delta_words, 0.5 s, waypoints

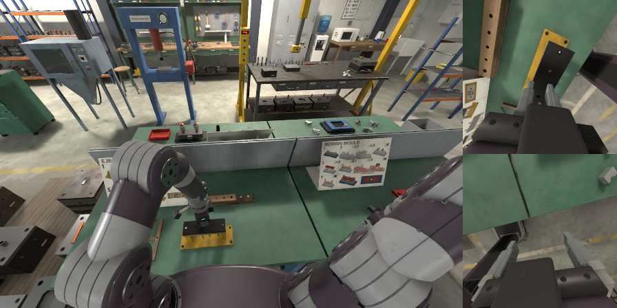R 493 602 224, 0 100 0, 100 0 2, 94. L -116 689 316, 1 100 1, 28 1 -96, 26. Base. Camera 860, 0 69 72, 100 0 0

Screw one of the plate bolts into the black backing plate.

R right 0 L right 53 down 6 away 60 tipnear 1 ccw 52 tipright 1 B500500500
